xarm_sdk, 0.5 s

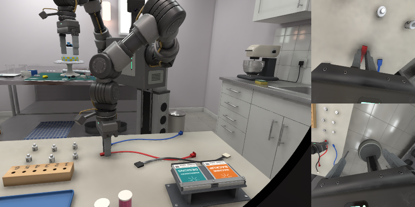R 454 57 1136, 0 0 -100, 0 -100 0, 110. L 486 381 813, 0 0 -100, -32 -95 0, 13. Camera 804 904 1148, -70 -66 -26, -70 72 4
right.set_servo_cartesian([453.8, 56.6, 1136.1, 179.9, 0.0, 0.0])
right.set_gripper_position(850)
left.set_servo_cartesian([486.1, 380.6, 812.7, 179.8, -0.1, -18.7])
left.set_gripper_position(100)

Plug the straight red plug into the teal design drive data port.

right.set_servo_cartesian([453.7, 56.5, 1136.2, 180.0, 0.0, 0.0])
left.set_servo_cartesian([467.1, 373.4, 840.4, 179.8, -0.1, -1.9])
left.set_gripper_position(0)
